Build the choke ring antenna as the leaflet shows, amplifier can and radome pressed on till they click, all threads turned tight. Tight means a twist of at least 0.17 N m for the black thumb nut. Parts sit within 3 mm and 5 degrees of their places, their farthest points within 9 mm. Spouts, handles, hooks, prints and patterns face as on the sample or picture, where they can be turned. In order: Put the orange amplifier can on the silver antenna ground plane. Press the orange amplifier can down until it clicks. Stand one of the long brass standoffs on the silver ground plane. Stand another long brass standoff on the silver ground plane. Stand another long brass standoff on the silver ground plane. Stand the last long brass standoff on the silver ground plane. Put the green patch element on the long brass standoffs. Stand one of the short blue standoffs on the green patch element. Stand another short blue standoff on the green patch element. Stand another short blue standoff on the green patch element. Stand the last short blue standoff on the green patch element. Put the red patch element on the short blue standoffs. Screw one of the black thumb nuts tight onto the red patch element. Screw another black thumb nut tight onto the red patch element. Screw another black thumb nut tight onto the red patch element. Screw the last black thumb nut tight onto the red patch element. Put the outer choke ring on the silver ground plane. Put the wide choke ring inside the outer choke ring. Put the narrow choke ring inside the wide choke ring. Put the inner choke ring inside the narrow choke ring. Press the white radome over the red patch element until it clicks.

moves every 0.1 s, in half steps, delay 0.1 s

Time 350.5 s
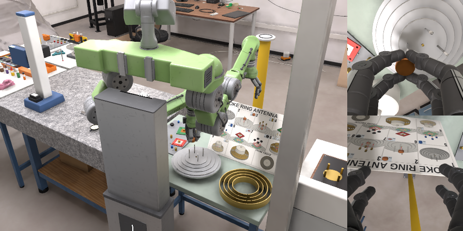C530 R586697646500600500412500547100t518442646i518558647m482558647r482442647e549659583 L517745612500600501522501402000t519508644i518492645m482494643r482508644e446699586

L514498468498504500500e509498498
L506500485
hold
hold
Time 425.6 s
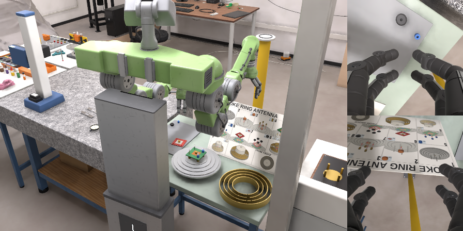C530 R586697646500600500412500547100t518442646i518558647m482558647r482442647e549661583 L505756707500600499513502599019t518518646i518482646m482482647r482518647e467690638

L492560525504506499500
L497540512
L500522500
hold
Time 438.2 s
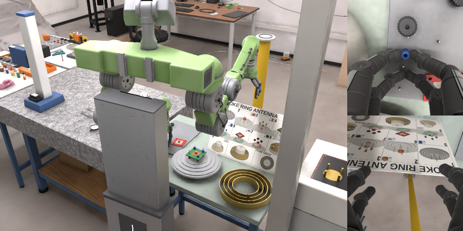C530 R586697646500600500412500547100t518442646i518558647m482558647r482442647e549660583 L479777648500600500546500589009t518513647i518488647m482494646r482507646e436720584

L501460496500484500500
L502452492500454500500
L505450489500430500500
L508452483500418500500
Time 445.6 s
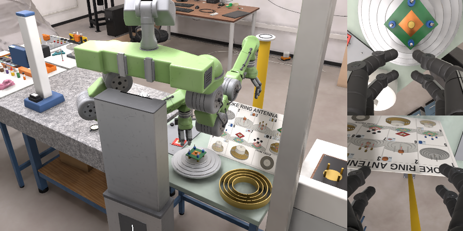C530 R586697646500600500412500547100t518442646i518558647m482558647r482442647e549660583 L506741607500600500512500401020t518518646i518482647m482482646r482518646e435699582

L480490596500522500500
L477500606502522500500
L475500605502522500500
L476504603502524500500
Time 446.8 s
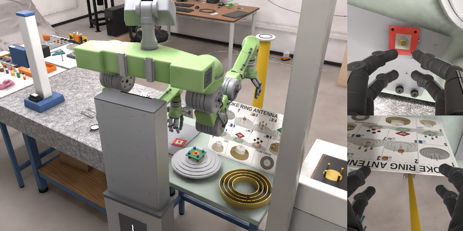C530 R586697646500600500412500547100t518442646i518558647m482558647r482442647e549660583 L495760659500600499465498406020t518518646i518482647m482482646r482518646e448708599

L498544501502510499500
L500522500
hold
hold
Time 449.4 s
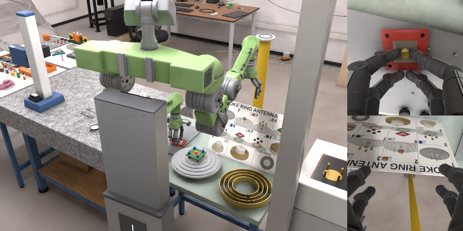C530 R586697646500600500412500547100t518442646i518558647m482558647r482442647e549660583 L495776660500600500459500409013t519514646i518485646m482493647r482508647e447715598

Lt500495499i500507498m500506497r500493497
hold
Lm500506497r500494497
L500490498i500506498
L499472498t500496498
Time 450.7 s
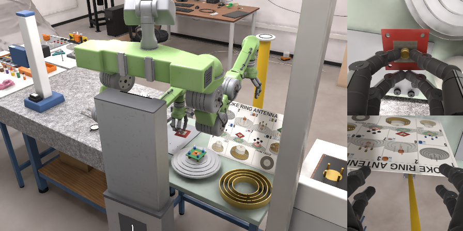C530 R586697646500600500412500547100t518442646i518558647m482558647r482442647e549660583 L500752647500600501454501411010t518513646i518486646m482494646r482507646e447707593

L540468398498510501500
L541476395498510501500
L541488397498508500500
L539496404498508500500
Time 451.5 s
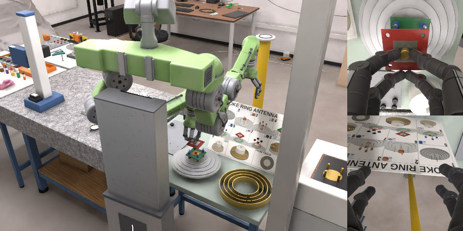C530 R586697646500600500412500547100t518442646i518558647m482558647r482442647e549660583 L516743609499600501444500417010t518513646i518486646m482494646r482507646e445700586

hold
hold
hold
L498512500498504500500
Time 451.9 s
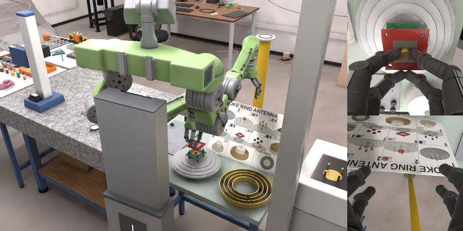C530 R586697646500600500412500547100t518442646i518558647m482558647r482442647e549660583 L517744608500600500444500417010t518513646i518486646m482494646r482507646e445701585

L498526500500506500500
L496528499
L498522500500502498500
L498520500
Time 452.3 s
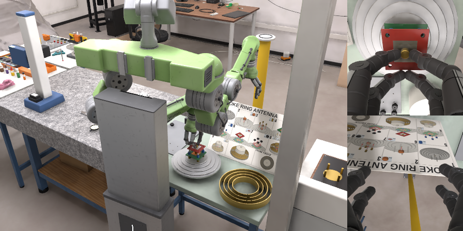C530 R586697646500600500412500547100t518442646i518558647m482558647r482442647e549660583 L516748608499600500441500419010t518513646i518486646m482494646r482507646e445703585

L496522499
L499514498
hold
hold
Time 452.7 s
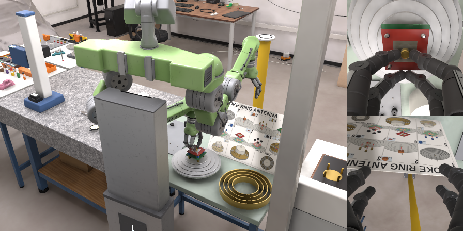C530 R586697646500600500412500547100t518442646i518558647m482558647r482442647e549660583 L516752608500600500441500419010t518513646i518486646m482494646r482507646e444705585

hold
Lt500498499i500503499m500503499r500497499
Lt499500500i500501500m500501500r500499500
Lt500501500i500499500m500499500r500501500
Lt500502500i500498500m500498500r500502500
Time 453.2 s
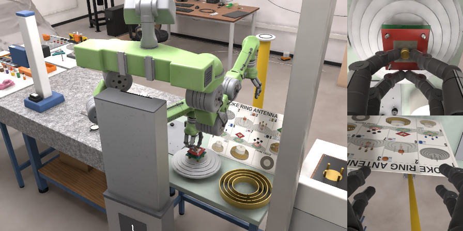C530 R586697646500600500412500547100t518442646i518558647m482558647r482442647e549660583 L517752608500600500441500419011t518513646i518486646m482494646r482507647e444705585

L498500500t500502500i500497500m500498500r500503500
Lt500503500i500497500m500497500r500503500
Lt500503500i500496500m500491500r500509500
Lt500502500i500499500m500491500
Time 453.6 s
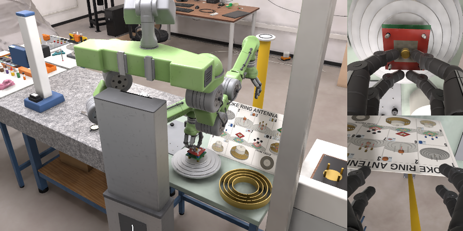C530 R586697646500600500412500547100t518442646i518558647m482558647r482442647e549660583 L517752608500600500441500419016t518516646i518483646m482492646r482510647e444705585

hold
Lm500496500
L496490499
L496476499r500501500
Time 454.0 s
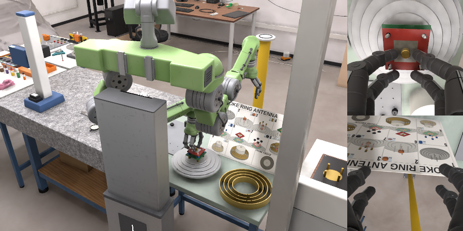C530 R586697646500600500412500547100t518442646i518558647m482558647r482442647e549660583 L517752608500600500441500419020t518518646i518482646m482483646r482517647e444705585

L494468517500498500500
L485474546500494500500
L476486575500488502500
L469494596500482502500
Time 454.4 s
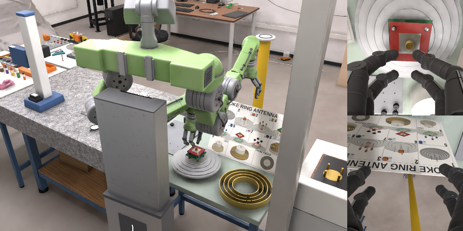C530 R586697646500600500412500547100t518442646i518558647m482558647r482442647e549660583 L515747612500600500443500418019t518518646i518482646m482482646r482518647e445703586

L469498608502480500500
L466502611502480500500
L466504611502480500500
L466504609502480500500
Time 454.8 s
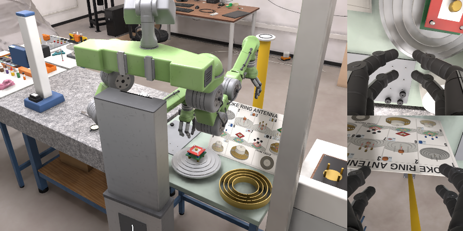C530 R586697646500600500412500547100t518442646i518558647m482558647r482442647e549660583 L510747630500600499452499412019t518518646i518482646m482482646r482518647e447702591

L468506610502480499500
L468510610502480499500
L466512611502480500500e523504561
L466514611502480500500
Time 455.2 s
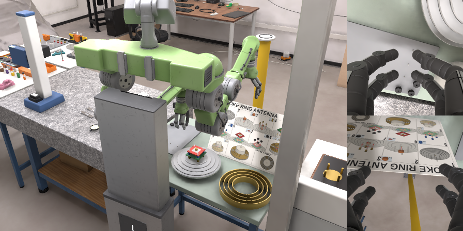C530 R586697646500600500412500547100t518442646i518558647m482558647r482442647e549660583 L503749656500600499467499406019t518518646i518482646m482482646r482518647e452702601

L468518610504480501500
L468522610504480501500
L469528606502480500500
L469532606502480499500
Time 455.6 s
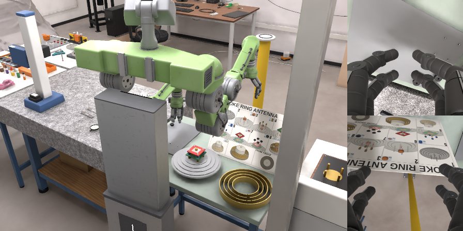C530 R586697646500600500412500547100t518442646i518558647m482558647r482442647e549660583 L496753679500600499481499402019t518518646i518482646m482482646r482518647e455701615

L471540598504480499500
L474548586504482499500
L481550563504486501500
L489544537504490501500
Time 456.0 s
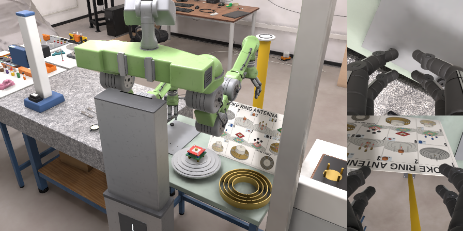C530 R586697646500600500412500547100t518442646i518558647m482558647r482442647e549660583 L491761699500600499494499400019t518518646i518482646m482482646r482518647e457698629

L497530514502494500500
L500512502502496499500
hold
hold
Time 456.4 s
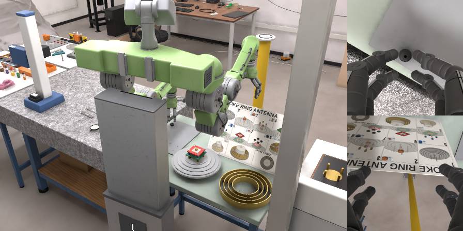C530 R586697646500600500412500547100t518442646i518558647m482558647r482442647e549660583 L489768704500600499500499400019t518518646i518482646m482482646r482518647e458698634

hold
hold
hold
L500500498
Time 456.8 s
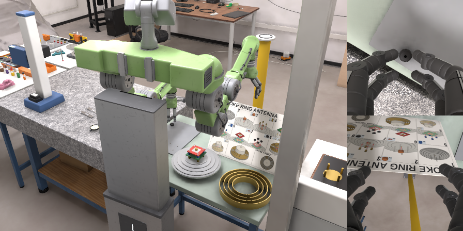C530 R586697646500600500412500547100t518442646i518558647m482558647r482442647e549660583 L489768704500600500500500400019t518518646i518482646m482482646r482518647e458698634

hold
L501498496
hold
hold
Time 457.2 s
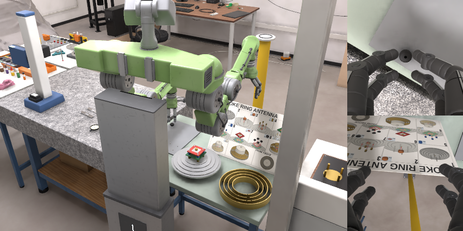C530 R586697646500600500412500547100t518442646i518558647m482558647r482442647e549660583 L489768704500600500500500400019t518518646i518482646m482482646r482518647e458698634

L499518498t500498500i500502500m500502500r500498500
L497536497i500504499m500504499r500495499
L497544495i500502500m500502500r500498500
L497538497t500498500i500504499m500504499r500496499
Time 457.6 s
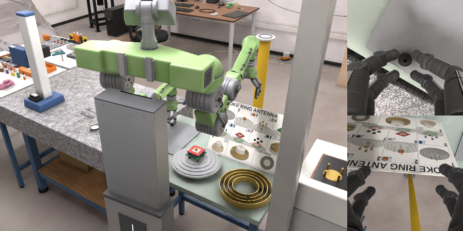C530 R586697646500600500412500547100t518442646i518558647m482558647r482442647e549660583 L489772704500600500500500400017t518516646i518484646m482484646r482516647e458699634

L499524498t500500501i500499500m500499500r500501500
hold
L499498496t500501500i500498501m500498501
hold
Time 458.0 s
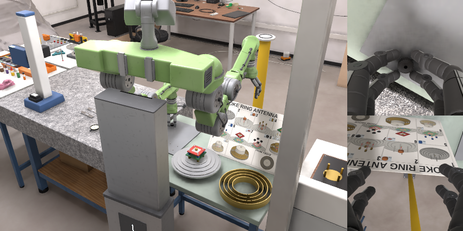C530 R586697646500600500412500547100t518442646i518558647m482558647r482442647e549660583 L489777704500600500500500400015t518516647i518485646m482485646r482515646e458700635

hold
hold
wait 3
L499496498
hold
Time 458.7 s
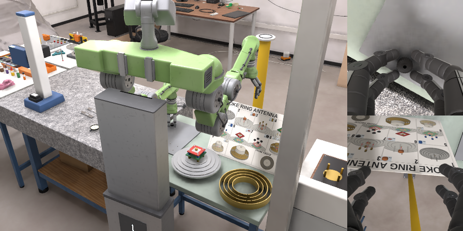C530 R586697646500600500412500547100t518442646i518558647m482558647r482442647e549660583 L489777704500600500500500400016t518516647i518484647m482484647r482516646e458700634

hold
hold
Lt500495500i500505500m500505500r500496500
hold
Lt500495500i500505500m500505500r500496500
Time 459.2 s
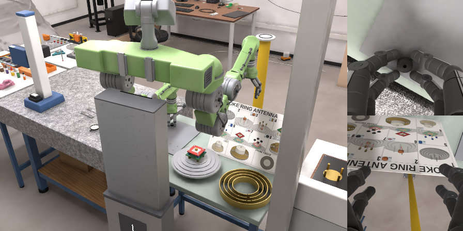C530 R586697646500600500412500547100t518442646i518558647m482558647r482442647e549660583 L489777704500600500500500400015t518515647i518484647m482484647r482515646e458700634

Lt500495500i500506500m500505500r500495500
Lt500495500i500505500m500505500
Lt500495500i500506500m500505500r500495500
Lt500496500i500505500m500505500r500495500
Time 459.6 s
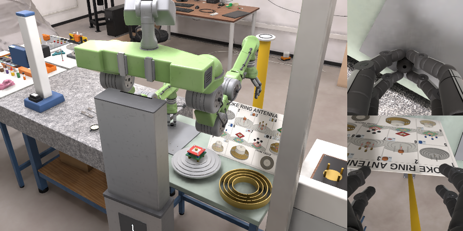C530 R586697646500600500412500547100t518442646i518558647m482558647r482442647e549660583 L489777704500600500500500400001t518508647i518491647m482491647r482510646e458700634

Lr500495500
Lt500496498i500506497m500505497r500496498
Lt500493497i500511495m500510495r500491496
L499490498t500491496i500513494m500512494r500489495
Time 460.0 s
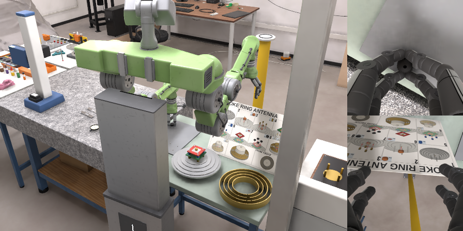C530 R586697646500600500412500547100t518442646i518558647m482558647r482442647e549660583 L489777704500600500500500400000t518506647i518493648m482493647r482507647e458700634

L500474498
L503450488500498500500
L509432471500492500500
L518424449500486500500e500502463
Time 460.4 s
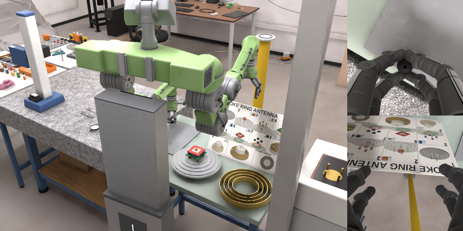C530 R586697646500600500412500547100t518442646i518558647m482558647r482442647e549660583 L490770703500600500501500400000t518505647i518494647m482494646r482506646e458699633

L527428428500484500500e501508451
L535438414500482502500
L538448406498482501500
L539458402498482500500
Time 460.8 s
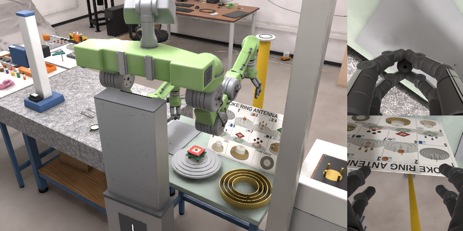C530 R586697646500600500412500547100t518442646i518558647m482558647r482442647e549660583 L496757689500600501513501401000t518505647i518494647m482494646r482506646e457701622

L540464400498482500500
L538470398498482501500
L541474397498482501500
L541478397498482500500
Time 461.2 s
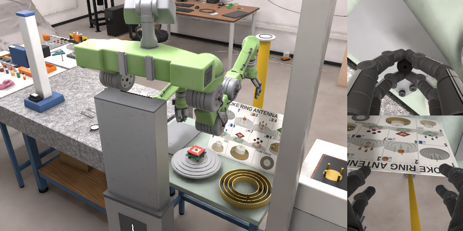C530 R586697646500600500412500547100t518442646i518558647m482558647r482442647e549660583 L504749669500600501525501403000t518505647i518494647m482494646r482506646e456700610

L541480397498482500500
L541484395496482499500
L541488395496482499500
L541492395498482500500
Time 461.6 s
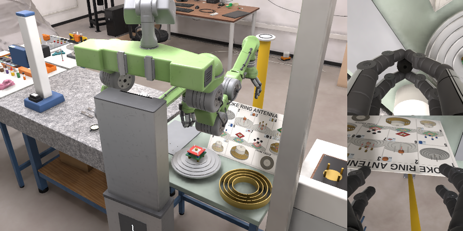C530 R586697646500600500412500547100t518442646i518558647m482558647r482442647e549660583 L511746651500600501535501406000t518505647i518494647m482494646r482506646e454698599

L541492395498482500500
L541494395498482500500e502496474
L541496395498482500500
L540498398498482500500
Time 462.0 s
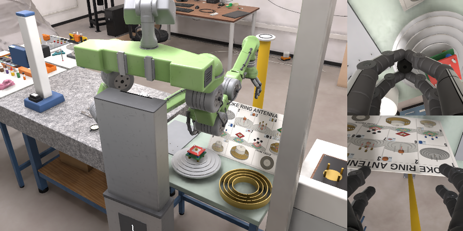C530 R586697646500600500412500547100t518442646i518558647m482558647r482442647e549660583 L521744627500600501548501412000t518505647i518494647m482494646r482506646e453695592

L538500406498484500500e512494482
L530500423498486500500e515502487
L519500443498490500500e512504491
L510498467e507500496
